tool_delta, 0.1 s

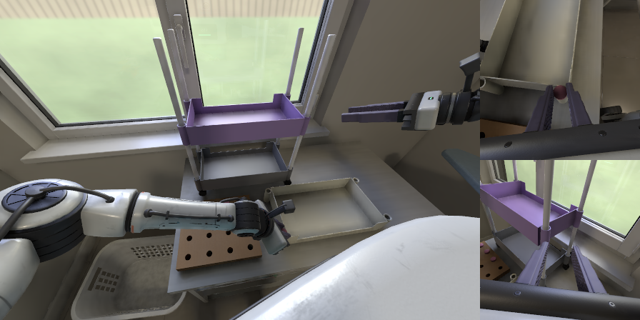R 325 229 434, -64 42 64, 71 0 71, 44. L 144 536 218, 52 83 23, 40 0 -92, 24. Base. Head -25 44. Camera 1374, 0 69 72, 100 0 0

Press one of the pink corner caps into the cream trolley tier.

R499502501500500500500 L489501514500497500476 B500500500
